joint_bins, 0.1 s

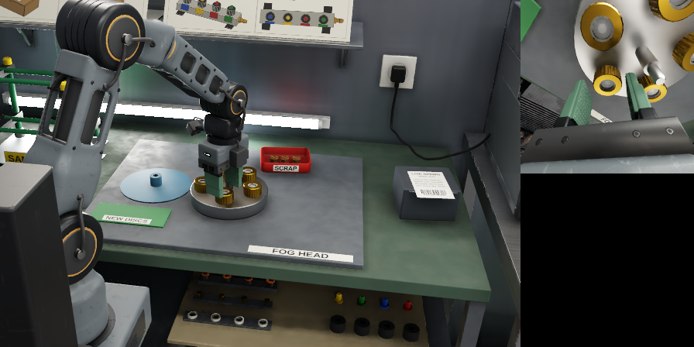R joints 27 18 111 0 51 93, 430 -191 82, 0 0 -100, 87 -50 0, 47. Torso joints 454. Base. Camera -670 -404 698, 88 11 -47, 14 -99 3

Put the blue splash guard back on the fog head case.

124 126 126 128 131 131 104 128 128 128 128
